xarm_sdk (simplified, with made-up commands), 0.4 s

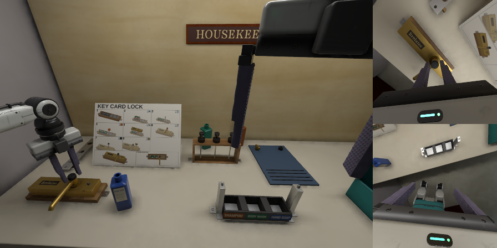R 374 -12 392, 0 0 -100, 0 -100 0, 128. L 360 600 97, 0 0 -100, 99 -16 0, 35. Base. Camera 153 39 522, 80 38 -45, 43 -90 0
right.set_servo_cartesian([373.9, -11.8, 392.4, -180.0, 0.0, 0.0])
right.set_gripper_position(850)
left.set_servo_cartesian([359.7, 600.3, 97.4, -180.0, -0.1, 81.0])
left.set_gripper_position(230)
base.move(0.0, 0.0, 0.0)

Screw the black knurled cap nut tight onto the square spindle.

left.set_servo_cartesian([359.7, 600.3, 97.5, -179.9, -0.1, 63.0])
left.set_gripper_position(97)
base.move(0.1, -0.1, 0.0)
